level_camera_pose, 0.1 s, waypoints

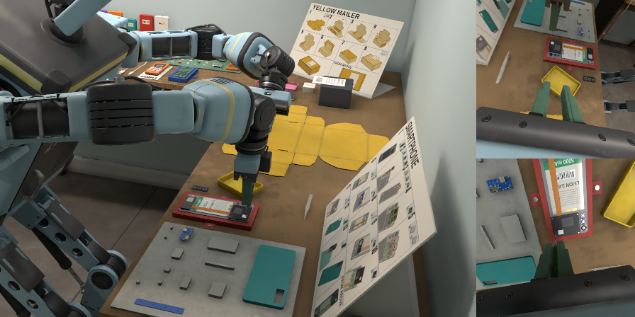R 46 597 923, 0 100 0, 19 0 98, 8. L 77 548 1136, -21 70 -69, -95 0 30, 20. Base. Camera 676, 2 48 88, 100 -4 0
R512649481500600500519500598008 L519637534479570431405500530020 B500500500

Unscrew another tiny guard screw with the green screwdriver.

R512649481500600500580500560000 L519637534478570432405499530020
